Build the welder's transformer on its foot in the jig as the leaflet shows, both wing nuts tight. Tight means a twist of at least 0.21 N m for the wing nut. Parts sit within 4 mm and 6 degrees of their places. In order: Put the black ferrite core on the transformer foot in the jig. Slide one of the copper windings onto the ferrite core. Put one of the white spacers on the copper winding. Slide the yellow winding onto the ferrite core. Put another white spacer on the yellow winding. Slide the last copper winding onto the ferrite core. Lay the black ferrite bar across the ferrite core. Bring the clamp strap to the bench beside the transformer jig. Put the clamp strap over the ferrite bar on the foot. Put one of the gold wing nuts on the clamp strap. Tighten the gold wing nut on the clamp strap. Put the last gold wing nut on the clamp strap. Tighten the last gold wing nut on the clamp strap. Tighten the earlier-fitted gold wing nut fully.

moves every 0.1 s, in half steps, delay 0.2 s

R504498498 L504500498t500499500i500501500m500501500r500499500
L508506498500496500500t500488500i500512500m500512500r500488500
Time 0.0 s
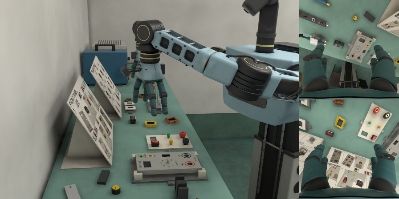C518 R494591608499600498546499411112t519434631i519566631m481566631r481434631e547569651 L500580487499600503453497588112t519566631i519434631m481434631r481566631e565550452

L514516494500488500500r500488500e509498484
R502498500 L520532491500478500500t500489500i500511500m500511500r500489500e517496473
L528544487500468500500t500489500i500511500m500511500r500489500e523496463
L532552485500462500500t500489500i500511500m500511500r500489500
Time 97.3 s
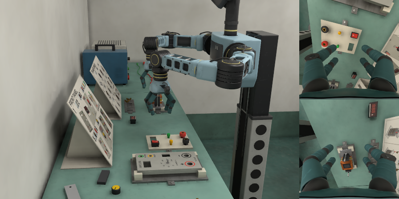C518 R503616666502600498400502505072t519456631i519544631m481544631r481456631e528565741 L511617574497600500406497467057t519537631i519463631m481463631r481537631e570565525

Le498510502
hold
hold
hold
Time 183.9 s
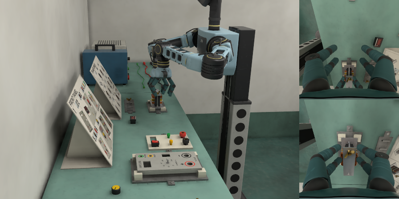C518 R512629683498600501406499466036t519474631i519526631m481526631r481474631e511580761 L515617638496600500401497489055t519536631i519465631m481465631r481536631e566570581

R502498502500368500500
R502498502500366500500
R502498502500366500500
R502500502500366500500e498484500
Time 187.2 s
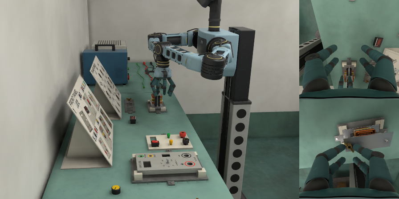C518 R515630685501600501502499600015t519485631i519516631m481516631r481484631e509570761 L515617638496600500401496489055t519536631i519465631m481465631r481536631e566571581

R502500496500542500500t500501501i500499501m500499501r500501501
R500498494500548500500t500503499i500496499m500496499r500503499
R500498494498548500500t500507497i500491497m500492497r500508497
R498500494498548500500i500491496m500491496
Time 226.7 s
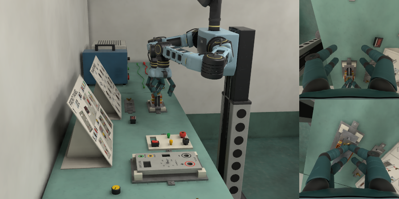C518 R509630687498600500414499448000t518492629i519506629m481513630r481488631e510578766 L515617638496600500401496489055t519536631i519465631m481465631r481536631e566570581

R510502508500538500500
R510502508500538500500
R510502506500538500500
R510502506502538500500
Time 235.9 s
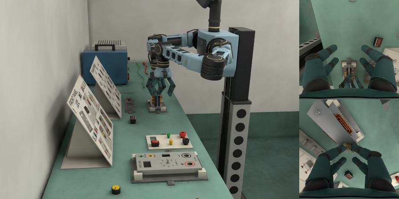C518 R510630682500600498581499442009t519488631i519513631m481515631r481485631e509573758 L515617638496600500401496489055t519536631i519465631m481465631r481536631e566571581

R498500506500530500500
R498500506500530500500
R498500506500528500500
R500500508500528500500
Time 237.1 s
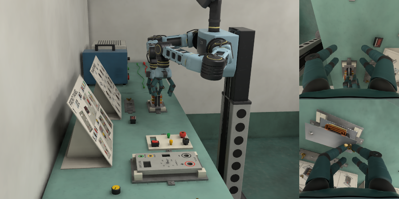C518 R509630683499600498541499409009t519489631i519514632m481515631r481485631e509574760 L515617638496600500401496489055t519536631i519465631m481465631r481536631e566571581

R502500508500530500500
R502500508500528500500
R502500508500528500500
R502500508500528500500
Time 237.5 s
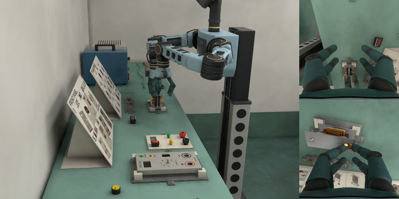C518 R509630684498600498525499403009t519489631i519514632m481515631r481485631e509575761 L515617638496600500401496489055t519536631i519465631m481465631r481536631e566571581

R502500508500530500500
R502500508500530500500e500496504
R502500508500530500500
R502500508500528500500
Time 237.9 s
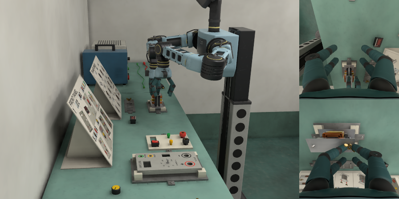C518 R508630684498600498505498400009t519489631i519514632m481515631r481485631e509575762 L515617638496600500401496489055t519536631i519465631m481465631r481536631e566571581

R502500508500528500500
R502500508500528500500t500499500i500498499
R502500508500530500500t500498500i500497499
R504500508500530500500t500497500i500496498
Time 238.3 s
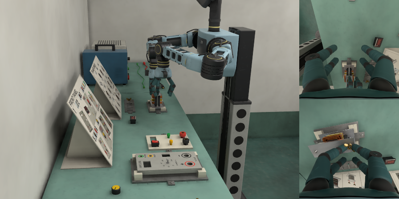C518 R508630685498600499488499401009t518488631i519514632m481515631r481485631e509575763 L515617638496600500401496489055t519536631i519465631m481465631r481536631e566571581

R504498508500530500500i500494497
R502498508500528502500t501499500i500492497
R502498508500528502500t501501500i500491497
R504498508500530500500
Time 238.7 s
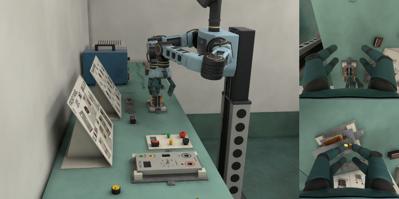C518 R509630685498600499471499404012t518486631i519514631m481515631r481485631e509576763 L515617638496600500401496489055t519536631i519465631m481465631r481536631e566571581

R504500508500530500500
R504500508500530500500
R504500508500528500500
R504500508500528500500
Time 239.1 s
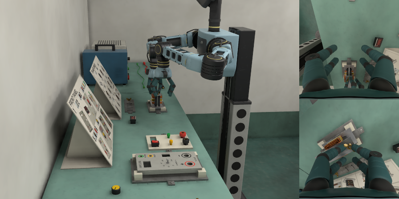C518 R509630686498600499457499410011t519486631i519513631m481515631r481485631e510576764 L515617638496600500401496489055t519536631i519465631m481465631r481536631e566571581

R504500508500528500500
R506498508500530500500
R506498508500530500500
R506500508500530500500
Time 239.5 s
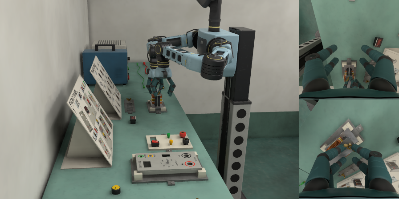C518 R509630686498600500440499420011t519486631i519513631m481515631r481485631e510577765 L515617638496600500401496489055t519536631i519465631m481465631r481536631e566571581

R506500508500528500500
R506498508500528500500
R506498508500528500500e500496504
R506500508500530500500
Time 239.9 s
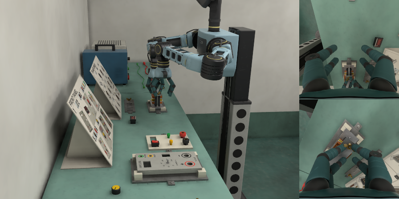C518 R509630687498600500427499432011t519486631i519513631m481515631r481485631e510578765 L515617638496600500401496489055t519536631i519465631m481465631r481536631e566571581

R506500508500530500500
R506498508500530500500
R506498508500530500500t499503499i500499500
R506498508500530500500t499505499
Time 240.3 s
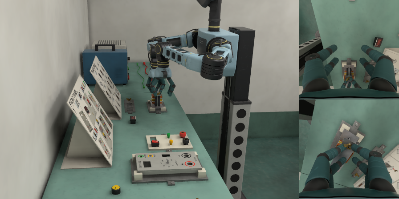C518 R510630687498600501417499444011t519486631i519513631m481515631r481485631e510577766 L515617638496600500401496489055t519536631i519465631m481465631r481536631e566571581

R506500508500528500500t499506499i500498500
R506500506500528500500t500506499i500496499
R506500506500530500500t501505499i500493498
R504500506500530500500t502504498i500491496
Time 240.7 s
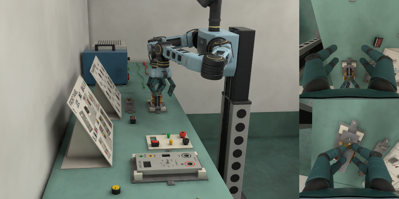C518 R510630688498600501409499458010t518488631i519515632m481515631r481485631e510578766 L516617638496600500401496489055t519536631i519465631m481465631r481536631e566571581

R504500506500524500500
R502498502500500500500
R502498502
hold
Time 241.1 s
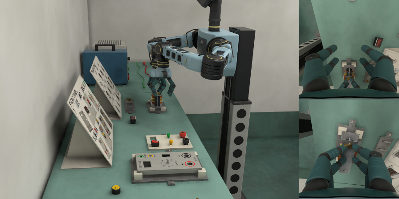C518 R511631688499600501404499472009t519489631i519514631m481515631r481485631e510579766 L515617638496600500401497489055t519536631i519465631m481465631r481536631e566571581

hold
hold
R500498502
R500496502
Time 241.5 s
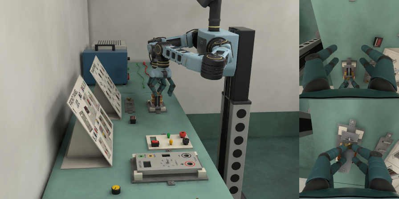C518 R510631688499600501405499469008t519489631i519513631m481515631r481485631e510579766 L515617638496600500401496489055t519536631i519465631m481465631r481536631e566571581

R500496502500506500500
R502496502500510500500
R504498502498516500500
R504498502498518500500
R504498502498518500500t499498500i500498500
R504498502500518500500t499497501
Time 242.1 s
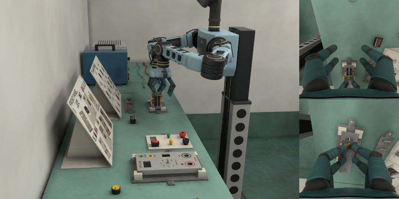C518 R511630688499600501403499474009t519489631i519513631m481515631r481485631e510579766 L515617638496600500401496489055t519536631i519465631m481465631r481536631e566571581

R504498504500518500500i500497500
R506498504500518500500i500495499
R506498504500518500500t501501500
R506500504500518500500t502503499i500494498
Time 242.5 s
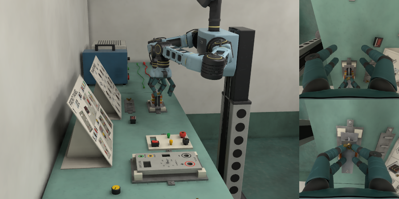C518 R511630688499600501401499485011t518486632i519513632m481515631r481485631e510579766 L515617638496600500401496489055t519536631i519465631m481465631r481536631e566571581

hold
hold
hold
hold
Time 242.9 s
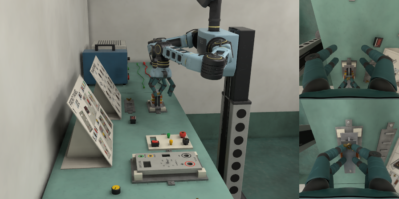C518 R511630688499600501400499493010t519486632i519513632m481515631r481485631e510580766 L515617638496600500401496489055t519536631i519465631m481465631r481536631e566571581

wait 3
Rt500505499i500496499
Rt499507499i500495498
Rt499509498i500493497
Rt500509497i500491496
Rt501509497i500489496
Rt502508496i500488495
hold
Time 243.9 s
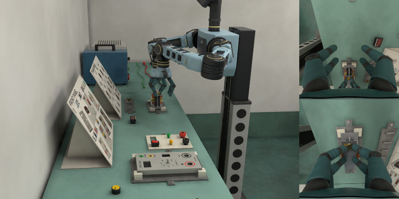C518 R511630688499600501400499493008t517490632i519514632m481515631r481485631e510580766 L516617638496600500401496489055t519536631i519465631m481465631r481536631e566571581

hold
hold
R500498502
R500498502500502502500
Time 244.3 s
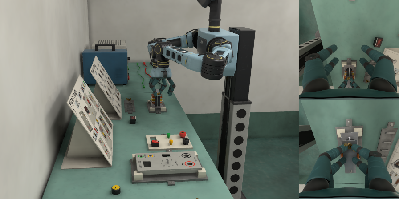C518 R511630688499600501400499493007t519490631i519513631m481515631r481485631e510580766 L515617638496600500401496489055t519536631i519465631m481465631r481536631e566571581

R502498502500508502500
R504498502500512500500
R504498502500516500500
R504498502500518500500
R504498502500520500500
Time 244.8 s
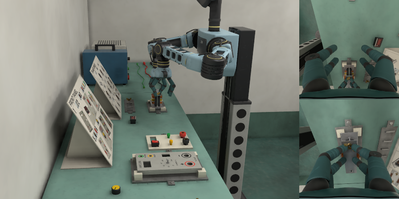C518 R511630688499600502400499498007t519490631i519513631m481515631r481485631e510580766 L515617638496600500401496489055t519536631i519465631m481465631r481536631e566571581

R504498502500520500500
R504498502498518500500
R504498502498518500500
R504498502500518500500
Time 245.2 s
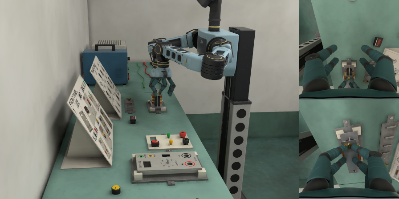C518 R512630688499600502400499509007t519490631i519513631m481515631r481485631e510581766 L515617638496600500401496489055t519536631i519465631m481465631r481536631e566571581

R504498502500518500500
R504498502500518500500
R504498502500518500500
R504498502500520500500t500499500i500497499
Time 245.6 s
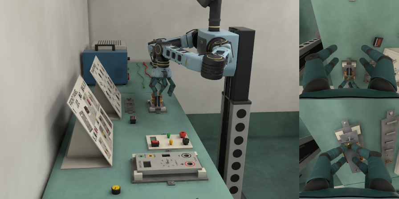C518 R512630688500600502402499520007t519490631i519513631m481515631r481485631e511581766 L515617638496600500401496489055t519536631i519465631m481465631r481536631e566571581

R504498502500520500500t500498500i500495499e500496500
R506498502500518500500i500493499
R506498502500516500500t501501500i500492498
R506498502500512502500t502503499i500491497
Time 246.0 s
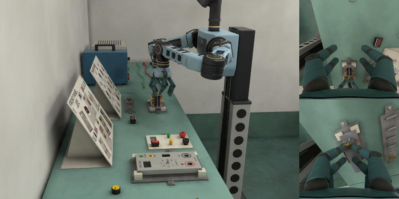C518 R512630688500600502405499530010t518487631i519513632m481515631r481485631e511581765 L515617638496600500401497489055t519536631i519465631m481465631r481536631e566570581

Rt503505499i500490496
hold
hold
hold
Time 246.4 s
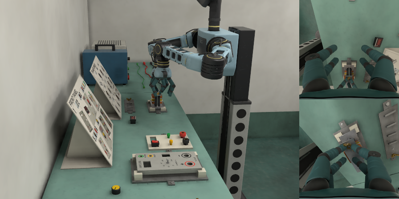C518 R512630688499600502406498535009t519488632i519512632m481515631r481485631e511581765 L515617638496600500401497489055t519536631i519465631m481465631r481536631e566570581

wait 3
R502500502498502500500
R504500502498508500500
R504498502500512500500
R506498502500516500500
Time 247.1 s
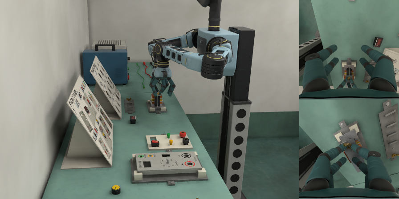C518 R512630688499600502407499535008t519488632i519512632m481515631r481485631e511581766 L515617638496600500401496489055t519536631i519465631m481465631r481536631e567570581

R506498500500518500500
R506498500500518500500
R506498500500518500500
R506498500500518500500
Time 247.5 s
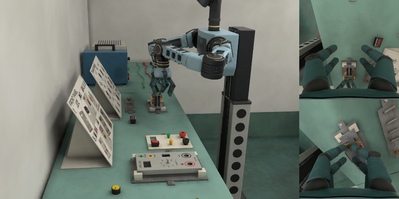C518 R513630688500600502411499545008t520488632i519512632m481515631r481485631e511582765 L515617638496600500401497489055t519536631i519465631m481465631r481536631e567570581

R506500500500520500500
R506500500500520500500
R504498502500518500500
R504498502500518500500
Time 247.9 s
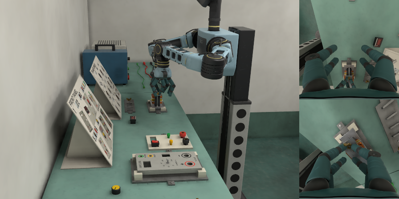C518 R513630688500600502416499554008t520488632i519512632m481515631r481485631e511582765 L515617638496600500401497489055t519536631i519465631m481465631r481536631e567570581

R504500500500518500500
R506500500500518500500
R506500500498518500500
R504498502
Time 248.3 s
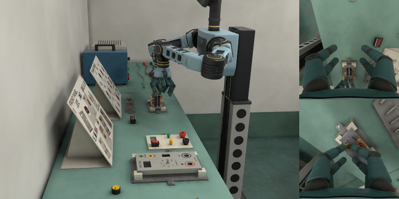C518 R513630688500600502421499562008t520488632i519512632m481515631r481485631e511583764 L515617638496600500401496489055t519536631i519465631m481465631r481536631e566570581

hold
hold
hold
hold
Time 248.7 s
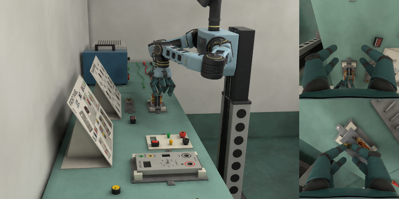C518 R513630688501600502425500566010t519487632i519513632m481515631r481485631e511583765 L515617638496600500401497489055t519536631i519465631m481465631r481536631e566570581

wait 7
Rt499501499i500499499
Rt500501500i500499500
Rt500498500i500502500m500502500r500498500
Rt501496500i500504500m500505500r500495500
Rt501491499i500509499m500507500r500493500
Rt500492499i500508499m500503500r500497500
Ri500506499r500499500
R502500502t499500500i500502499
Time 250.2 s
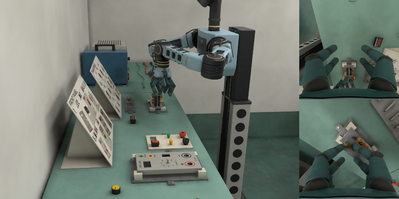C518 R514630688501600502425500566025t520479631i519520632m481521631r481480631e511583765 L515617638496600500401496489055t519536631i519465631m481465631r481536631e566570581

R502494502500498500500i500499500
R502482502502490500500i500498500
R502468502502478502500t500501500
R500456504502468502500
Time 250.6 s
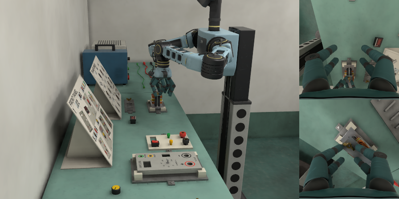C518 R514629688501600502424499565026t519479631i519521631m481520631r481480631e511583765 L515617638496600500401496489055t519536631i519465631m481465631r481536631e566570581

R494456508500462502500
R488468514500460500500
R479480519500458500500
R475492525500458500500e497484522
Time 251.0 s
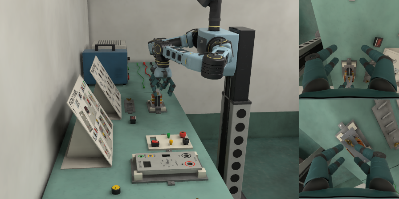C518 R513623688499600502412498548025t519480631i519520631m481520631r481480631e510579765 L516617638496600500401496489055t519536631i519465631m481465631r481536631e566570581

R471498527500458500500
R471500529500458500500
R471500529500458500500
R471500527500458500500
